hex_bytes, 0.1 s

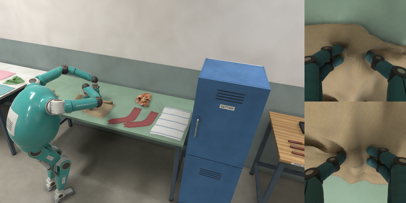R -586 1210 1887, 0 100 1, 95 0 -30, 37, tips 0 -26 146, 12 28 147, -12 28 146. L -543 1210 2050, 0 100 0, 96 0 -29, 39, tips 0 27 146, 12 -29 147, -12 -29 147. Base. Camera 2030, 2 51 86, 100 -5 0

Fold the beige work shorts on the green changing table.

800800800800800800C6F8008197FF8007F28008007F2800800800800800800800C458007EF7FA80080D80080080C800800800800
